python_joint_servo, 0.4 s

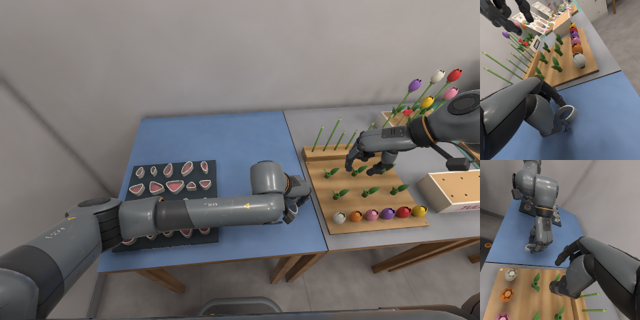R joints 96 111 -124 111 -39 44 100, 436 -322 174, -2 0 -100, 45 89 0, 19, tips 16 22 124, 26 71 125, 6 44 75, -13 40 67. L joints 43 20 -76 104 28 -58 30, 413 -170 23, -1 0 -100, -46 89 1, 15, tips 17 -24 124, 25 -66 126, 6 -44 75, -13 -40 67. Torso joints 669. Base. Head -2 52. Camera 125 -2 617, 61 -2 -79, -3 -100 0
right.servo_j([1.667, 1.931, -2.168, 1.936, -0.673, 0.763, 1.743])
right.gripper.move(0.019)
right.move_thumb(0.016, 0.022, 0.124)
right.move_index(0.026, 0.071, 0.125)
right.move_middle(0.006, 0.044, 0.075)
right.move_ring(-0.013, 0.040, 0.067)
left.servo_j([0.752, 0.346, -1.321, 1.816, 0.495, -1.012, 0.524])
left.gripper.move(0.015)
left.move_thumb(0.017, -0.024, 0.124)
left.move_index(0.025, -0.066, 0.126)
left.move_middle(0.006, -0.044, 0.075)
left.move_ring(-0.013, -0.040, 0.067)
torso.move(0.669)
base.move(0.000, 0.000, 0.000)
head.move(-0.030, 0.909)

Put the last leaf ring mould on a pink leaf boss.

right.move_thumb(0.016, 0.021, 0.124)
right.move_index(0.025, 0.071, 0.125)
right.move_middle(0.006, 0.044, 0.074)
right.move_ring(-0.013, 0.040, 0.066)
left.servo_j([0.761, 0.349, -1.312, 1.832, 0.505, -1.029, 0.526])
left.gripper.move(0.000)
left.move_thumb(0.017, -0.034, 0.122)
left.move_index(0.024, -0.057, 0.123)
left.move_middle(0.006, -0.044, 0.070)
left.move_ring(-0.013, -0.040, 0.062)
head.move(-0.033, 0.908)
